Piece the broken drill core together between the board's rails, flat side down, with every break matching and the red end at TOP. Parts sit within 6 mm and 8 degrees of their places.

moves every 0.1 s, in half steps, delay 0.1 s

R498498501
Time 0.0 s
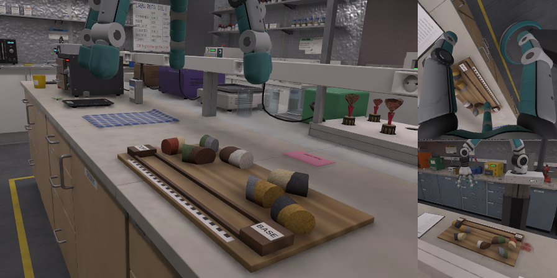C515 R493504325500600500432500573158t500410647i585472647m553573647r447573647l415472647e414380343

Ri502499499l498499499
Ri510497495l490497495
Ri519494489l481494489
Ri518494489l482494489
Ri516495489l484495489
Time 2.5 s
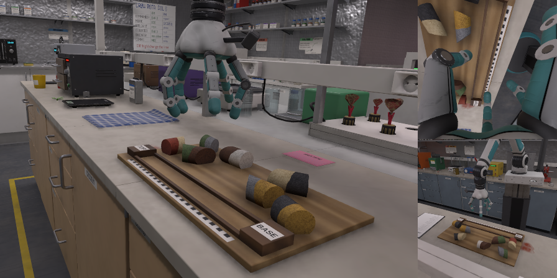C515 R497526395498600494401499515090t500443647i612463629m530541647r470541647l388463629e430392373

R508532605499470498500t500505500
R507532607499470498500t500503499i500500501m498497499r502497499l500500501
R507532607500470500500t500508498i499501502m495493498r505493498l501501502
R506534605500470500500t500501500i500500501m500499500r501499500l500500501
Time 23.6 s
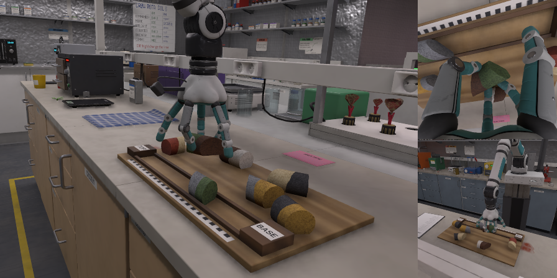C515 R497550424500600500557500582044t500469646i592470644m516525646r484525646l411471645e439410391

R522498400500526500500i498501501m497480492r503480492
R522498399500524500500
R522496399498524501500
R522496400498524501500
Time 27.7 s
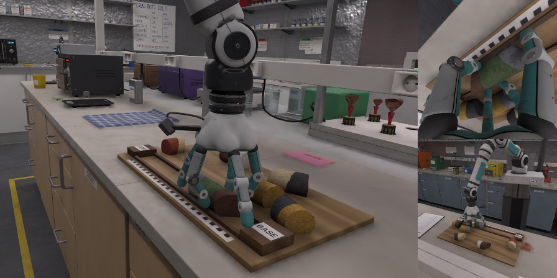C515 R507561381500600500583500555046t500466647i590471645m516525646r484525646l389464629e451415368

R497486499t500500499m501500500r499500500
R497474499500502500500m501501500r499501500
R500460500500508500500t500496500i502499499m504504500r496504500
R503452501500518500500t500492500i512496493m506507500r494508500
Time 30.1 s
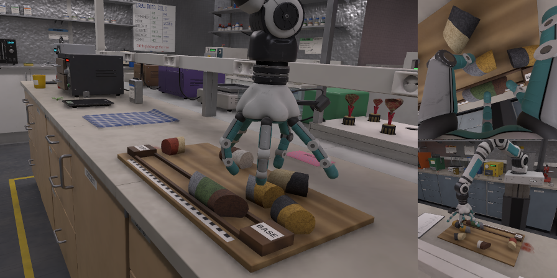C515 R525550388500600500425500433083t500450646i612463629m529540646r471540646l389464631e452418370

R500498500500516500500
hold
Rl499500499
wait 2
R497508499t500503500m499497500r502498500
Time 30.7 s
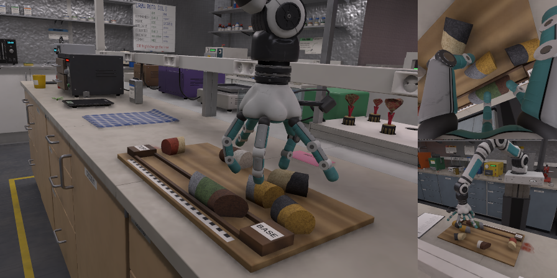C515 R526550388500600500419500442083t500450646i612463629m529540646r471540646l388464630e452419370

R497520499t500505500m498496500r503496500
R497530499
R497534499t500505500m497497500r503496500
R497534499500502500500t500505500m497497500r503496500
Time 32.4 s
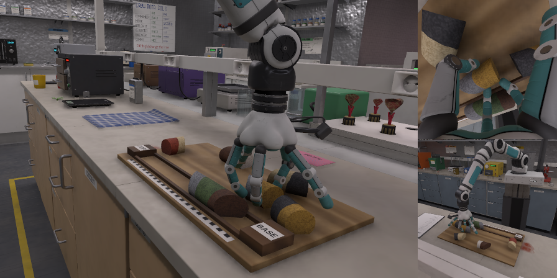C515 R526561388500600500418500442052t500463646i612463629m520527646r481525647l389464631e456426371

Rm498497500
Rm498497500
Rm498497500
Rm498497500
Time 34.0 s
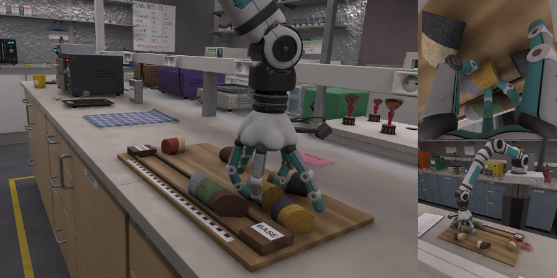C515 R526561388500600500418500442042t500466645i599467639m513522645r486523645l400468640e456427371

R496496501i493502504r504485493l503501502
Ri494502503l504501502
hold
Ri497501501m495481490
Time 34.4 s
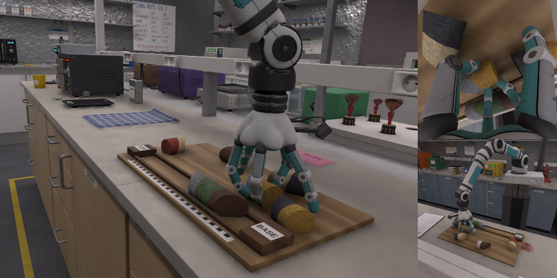C515 R526561388499600500418500442042t500466646i592470644m514522645r486523645l403469642e456426371

Rr503485493l503501501
R497490499
R497478499m495480491l504501502
R496464500499494498500
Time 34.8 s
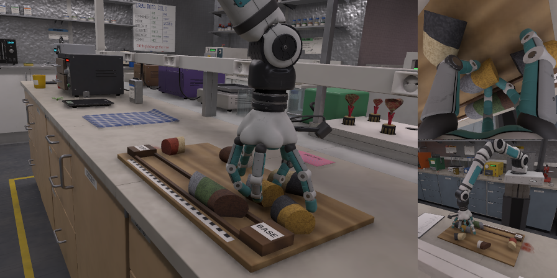C515 R526560388499600500418500442041t500465646i589471645m514521645r486522645l408470644e456426371

R493450503499484498500
R484448509500464500500t500523489m496480491r502485494l502501501
R476458514500442500500
R466476518500422500500
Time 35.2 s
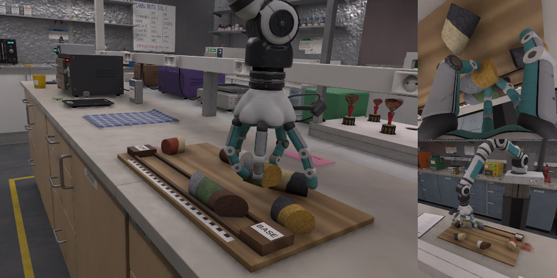C515 R524551389500600500431500428041t500465646i589471645m514521646r486522645l410471645e452419371

R461490522500408500500
R460496523501402502500
R458496524501400502500m497480490r501485494
R457496522500400500500
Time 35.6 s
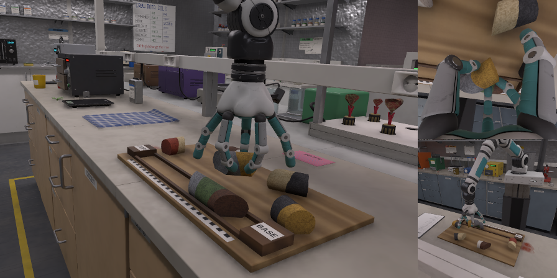C515 R516550394500600500493500400041t500465646i589471645m514521646r486522645l411471645e448413373

R459496521500400500500
R460498523500398500500
R460496523501398502500m498480491r500485495
R460496523501400502500
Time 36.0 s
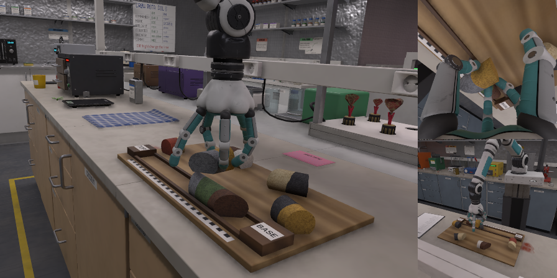C515 R507550399501600500564499423041t500465646i589471645m514521645r486522645l411471645e445409376

R459496521501400502500
R457496522500400500500
R458498524500400500500
R461498522501404502500m499479491r499486494
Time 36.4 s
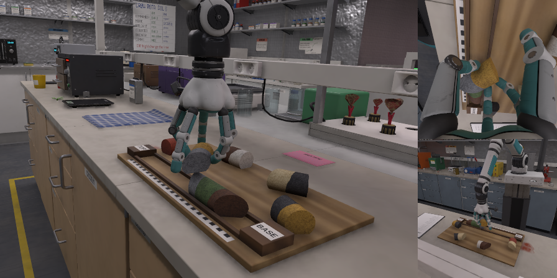C515 R498550404500600500599500487042t500465646i589471645m514521645r486522645l411471645e441406379

R464496519501412502500
R471496514500428500500
R480496510500450500500
R487496505500472500500m499479491r498486495
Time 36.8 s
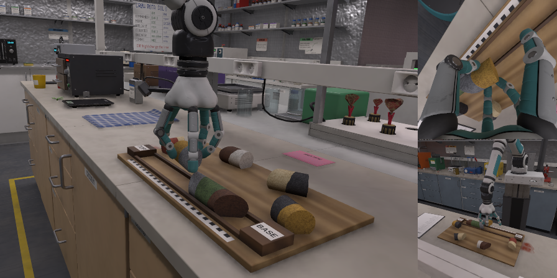C515 R491550408500600500589500545042t500465646i589471645m515520645r486522645l411471645e438404382

hold
hold
hold
Rm500479491r497486496
R499498498
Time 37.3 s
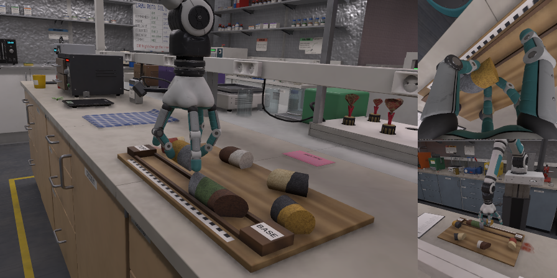C515 R490550408500600500585500552042t500465646i589471645m515520645r486522645l411471645e437403382

hold
R501498497
hold
hold
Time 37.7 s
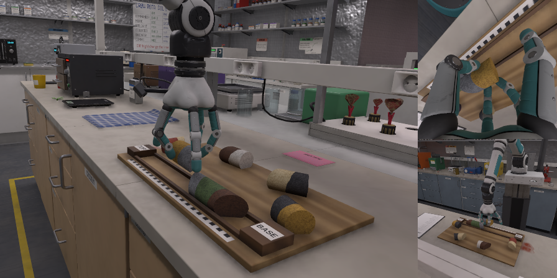C515 R491550408500600500585500552042t500465646i589471645m515520645r485522645l411471645e438404382

hold
Rm501483493r496486495l491497495
Rl489496494
Rl489496494
Rl491497494
Rl494498495
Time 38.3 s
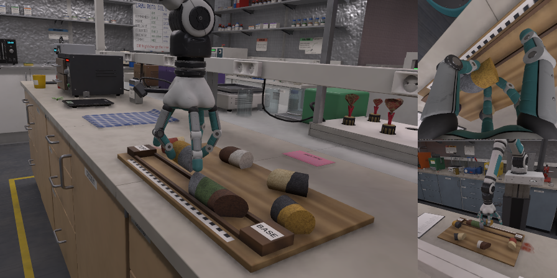C515 R491550408500600500585500552042t500465646i589471645m515521645r485522645l402468640e438404382

Rl495499496
Rl494498495
Rl493498494
hold
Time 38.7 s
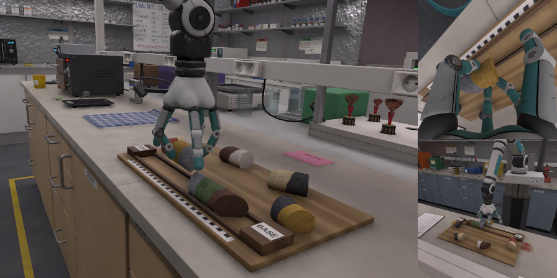C515 R491550408500600500585500552042t500465646i589471645m515521645r485522645l395466635e438404382

hold
R497506497499498496500
R495516498497498493500
R496528500498500494500
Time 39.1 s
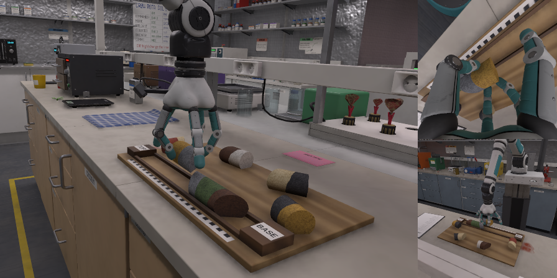C515 R491550408501600500585499552042t500465646i589471645m515521645r485522645l390464631e438404383

R497534499
R499532496
R500524496
R500516496
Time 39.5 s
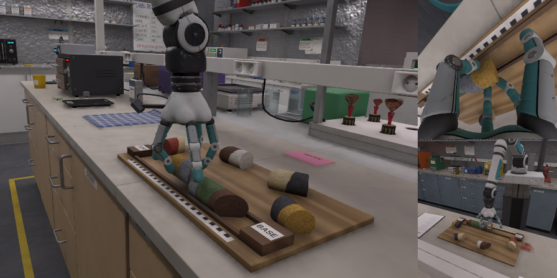C515 R490558408503600499585498552042t500465646i589471645m515521645r485522645l390464630e440408385

R500510496
R499508496
R499504498
R499500498
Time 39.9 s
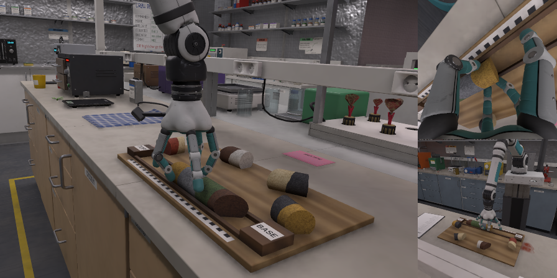C515 R491561407503600499585498552042t500465646i589471645m515521645r485522645l390464630e442411385

hold
hold
Rt500512495m499493497r500494498l499500499
Rt500499500m500499500r500499500l500501500
Rm501500500r499500500l500500501
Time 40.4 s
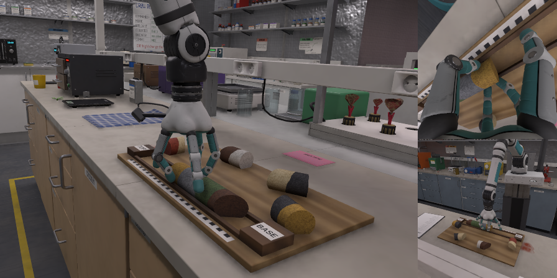C515 R491561407503600499585498552043t500465646i589471645m514522646r485523645l389464630e442411385

R499496498t500499500m501500500r499500500l500500501
R497488499m502500500r499500500l501500500
R499476498t500499500i502500499m502501500r498501500l501500500
R506458493t500495500i503499499m504504500r496505500
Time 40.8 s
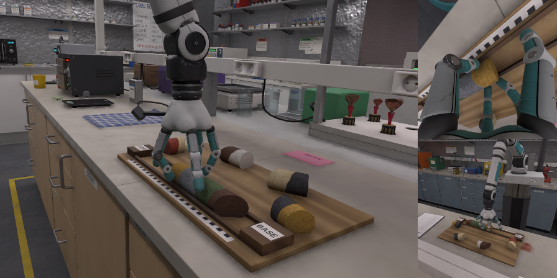C515 R491560407503600499585498552046t500463646i589471645m516523646r484524646l390465631e442410385

R516450485500504500500t500491500i513496493m508511500r492510500l498499499
R533456469500508500500t500488501i516495491m510514501r490512501
R550470454501510502500t500490501i515495490m509512501r491511501l498499499
R567484441501512502500t500495500i512496491m506508500
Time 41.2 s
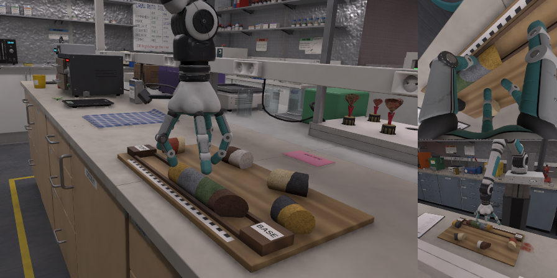C515 R494552404504600498587498550065t500455646i599468640m522531646r478531646l388464630e439405381

R576494433501514502500t500499500i508498493
R579498429501514502500t500501500i505498495
R577500430501514502500t500502500i502499498
R578498432500514500500
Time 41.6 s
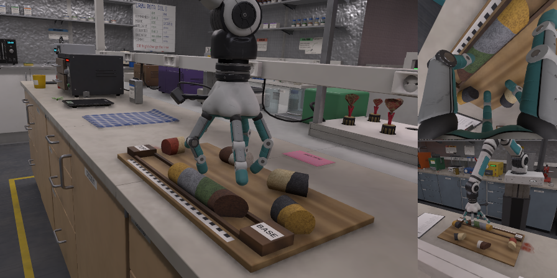C515 R513550389501600499592499540080t500450647i609464632m528539646r472538647l387463629e446409373

R578498432500516500500
R573498434500514500500i503499497
R563498442502512499500
R544498461502510499500
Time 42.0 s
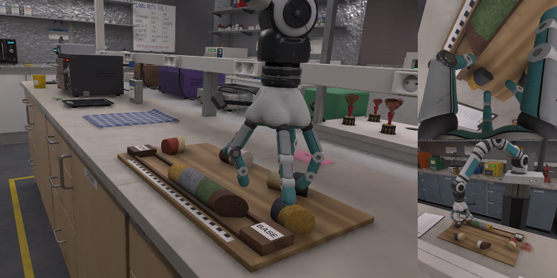C515 R529550375500600500595500530080t500452647i612463630m528539646r472538647l387463629e453418365

R527498476500506500500
R511498489
hold
hold
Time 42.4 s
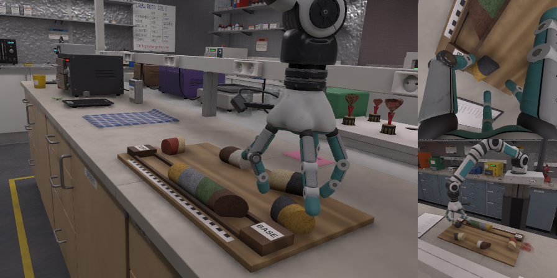C515 R535550370500600500596500527080t500452647i611464631m528539646r472538647l387463629e456423361

hold
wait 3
R496496501
hold
hold
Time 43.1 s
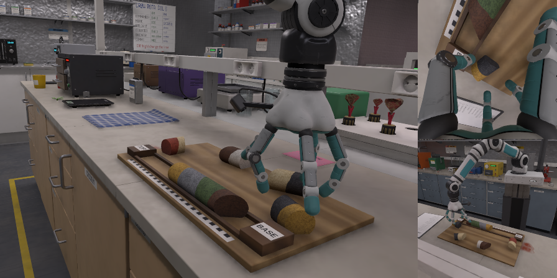C515 R535550371500600500596500527080t500452647i611464631m528539646r472538647l387463629e456423361

hold
R497508499t500503500m499497500r502497500
R497518499t500505500m498496500r503496500
R497530499t500505500
R496536500t500505500m497496500r503496500
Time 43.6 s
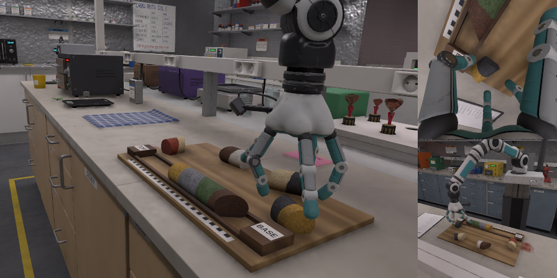C515 R535551370500600500596500527077t500453647i611464631m527538646r473537647l387463629e456424361

R496536500t500505500m497497500r503496500
R498528501t500505500m497497500r503496500
R498518501t500505500m497497500r503496500
R497510499t500505500m498496500r503496500
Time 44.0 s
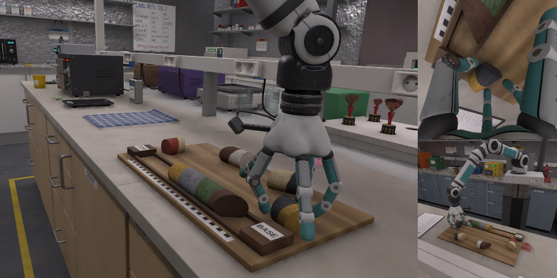C515 R534559371500600500596500527064t500460647i611464631m524533646r477532646l387463629e458429362

R496504500t500505500m498496500r503496500
Rt500505500m498496500r503496500
Rt500505500m497497500r500500501
Rt500502500m497497500r499501500
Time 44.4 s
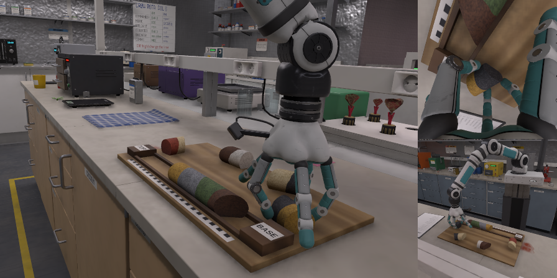C515 R534561371500600500596500527054t500466647i611464631m521529646r480528647l387463629e459430362

Rt500499500m497497501
Rm498496500
Rt500506498i501500499m499497499r504495498
Rt500516494i499501501m494491495r509488495l503501503
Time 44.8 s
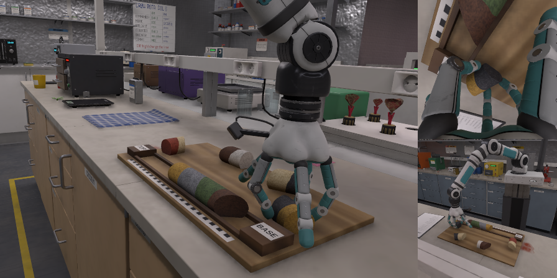C515 R534561371500600500596500527052t500466647i611464631m519526647r479529647l387463629e459430362

Rt500524489i496502504m490486492r513483492l506502505
Rt500524488i494502505m488483490r511483491l507502506
Rt500524488i493502505m490483491r509482492l506502505
Ri494502505l506502505
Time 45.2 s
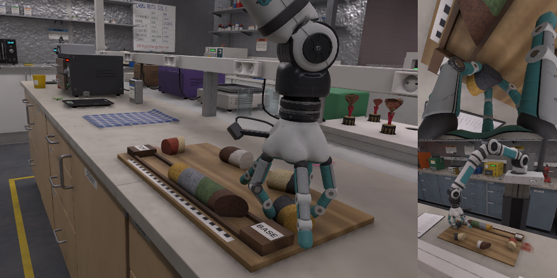C515 R534561371500600500596500527045t500469646i607465634m516526645r484527645l392465634e459430362

Ri494502504m493482491r507482492l506502505
R497486499i494502504l506502504
R498472501
R491456506i496501503m494482492r506482492
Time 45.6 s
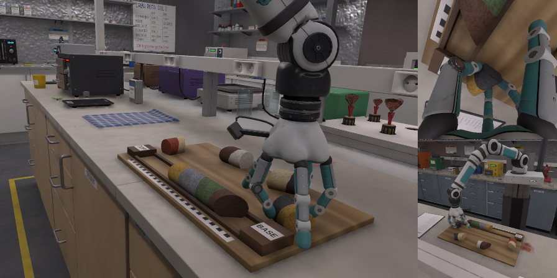C515 R534561371500600500596500527045t500469646i599468640m516525645r484526645l399467639e459430362

R479448517500498500500i496501502l504502503
R460452535500494500500i497501501l506502503
R444466553500492500500i501500499m495482492l505502503
R431482564500490500500i498500501l502501501
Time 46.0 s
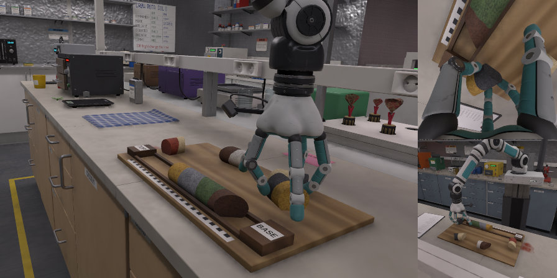C515 R530551374500600500596500529045t500469646i594469643m516525645r484526645l403469642e455421364

R421492573500488500500i496501502m495481492r505481492l503501501
R418498576500488500500i496501502
R418498576500488500500
R418496576501488502500i498501501m496481492l503501501
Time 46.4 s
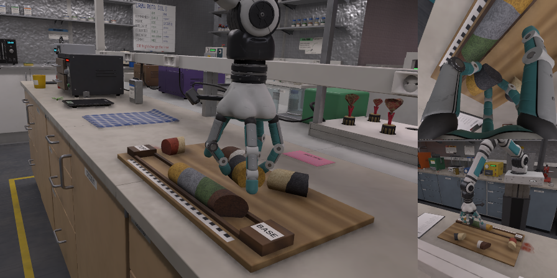C515 R514550390501600500593499536045t500469646i592470644m516525645r484526645l408471644e448411372

R418496576501488502500
R418496574500488500500
R420496573500486500500
R426496569501488502500
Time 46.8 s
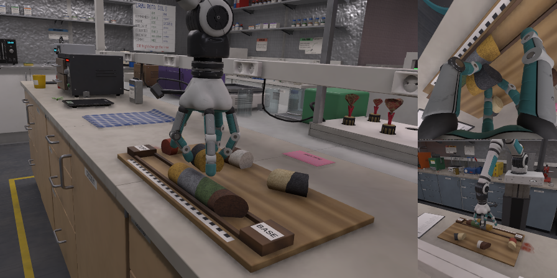C515 R497550406500600500589500545044t500469646i590471645m516525645r484526645l411471645e440406381

R434498561501490502500i499500500m497481493r504481493
R453498543500492500500
R470496527
R485498510
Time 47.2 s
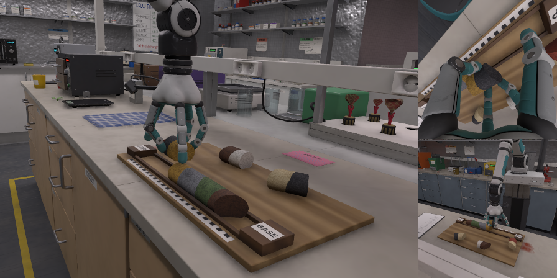C515 R483550419500600500586500552044t500469646i589471645m517524645r484526646l411471645e434403389

Rm497481492r503481492
hold
hold
hold
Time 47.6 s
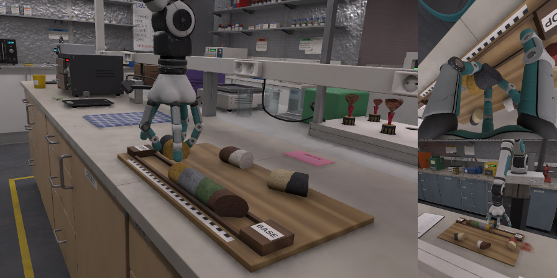C515 R481550421500600500585500552044t500469646i589471645m517524646r484525646l411471645e433403389

Rm498481492r502481492
hold
R500496496
Rt501525487m498481493r501481493
hold
R499498498
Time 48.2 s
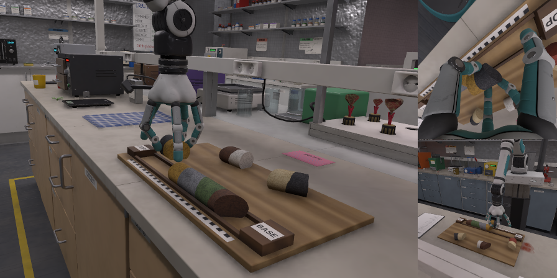C515 R481550420500600500585500552044t500469646i589471645m517524646r484525646l411471645e433403389

hold
Rm499481493r500481493l489496494
Rl488496493
Rl488496493
Rl490497493
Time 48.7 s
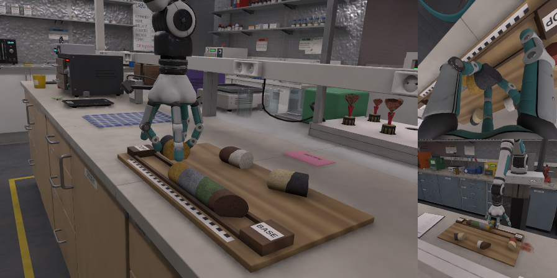C515 R481550420500600500585500552045t500469646i589471645m517524646r484525646l402468640e433403389

Rl491497493
Rl492497493
Rl493497494
hold
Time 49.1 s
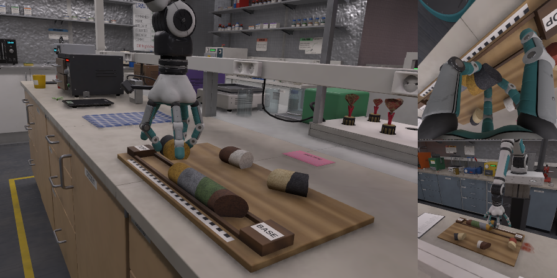C515 R481550421500600500585500552045t500469646i589471645m517524646r484525646l393465633e433403389

hold
hold
R499506498498500501500
R498516501494500500500
R498526501
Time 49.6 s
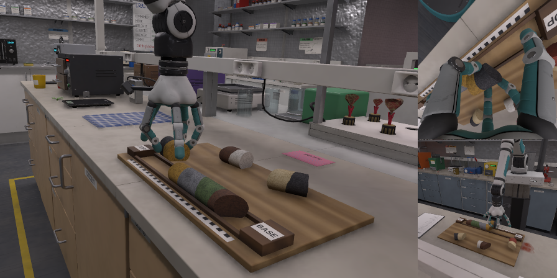C515 R481551420500600499585501552045t500469646i589471645m517524646r484525646l389463630e433403390

R499532498498500501500
R500532496
R500526496
R500518496
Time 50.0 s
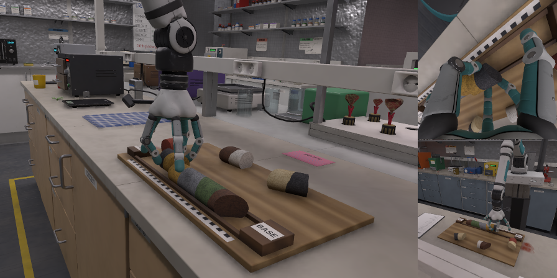C515 R481558420499600497585503552045t500469646i589471645m517524646r484525646l389463630e436409392

R502510495
R500506496
hold
R499500498
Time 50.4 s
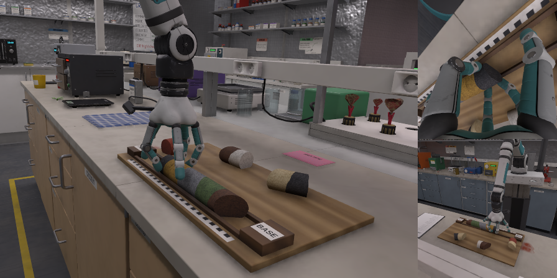C515 R482561420499600497585502552045t500469646i589471645m517524646r484525646l389463630e438411393

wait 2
Rt500519491m495488495r504488495
Rt500507498m500495499r500495499
R499498498t500499500m501500500r499500500
R499496498m501500500r499500500
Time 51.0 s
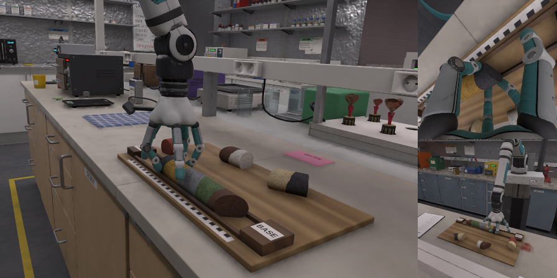C515 R482561420499600497585502552045t500468647i589471645m516525646r484525646l389463630e438411393

R499488498t500500499m501501500r499501500
R501474497t500500499m501501500r499501500
R508458503t500498499m502502500r498503500
R519452510503498501500t500494500i508498496m505506500r495505500
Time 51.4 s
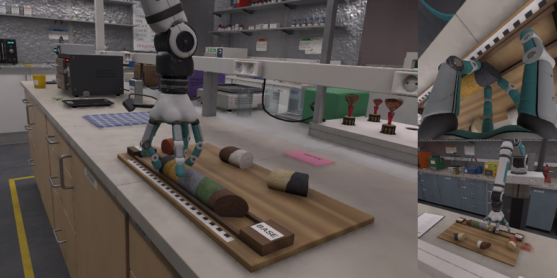C515 R482559420499600497585502552048t500466647i589471645m517525646r483526646l389463630e437409392

R541458520505496502500t500491500i515495491m507509500r493508500l499500500
R564472530505496502500t500489500i516495490m508510500r492509500
R581486541505494502500t500489500i514495490m509510500r492510500l499500500
R590494546508492503500t500489500i510497492m508510500r492510500
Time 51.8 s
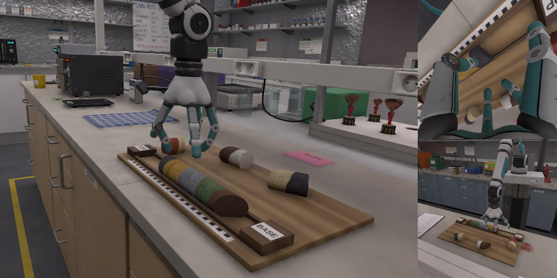C515 R490550425498600499584502554067t500457646i601467638m523533646r477533646l387463629e437408391

R594498546508492503500t500490500i507498494m507509500r493509500
R594498546508492503500i505499496
R587498545508492503500
R576498538507494501500
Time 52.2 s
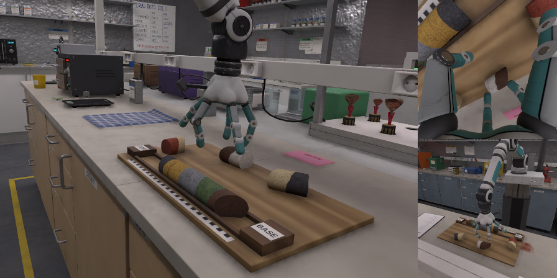C515 R508550434495600503581502558090t500446646i610464631m531543646r469543646l387463629e445422393

R556498527506496500500
R535498516
R516496507504498499500
hold
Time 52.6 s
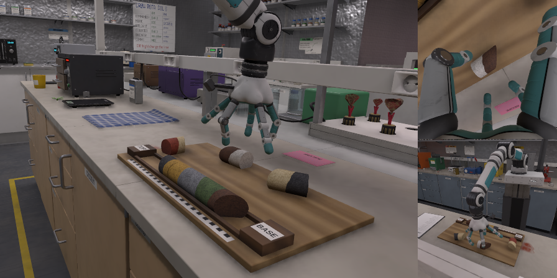C515 R522550442493600507579501562095t500444646i613464629m532545646r468545646l387463629e450436394

hold
hold
R500498500
hold
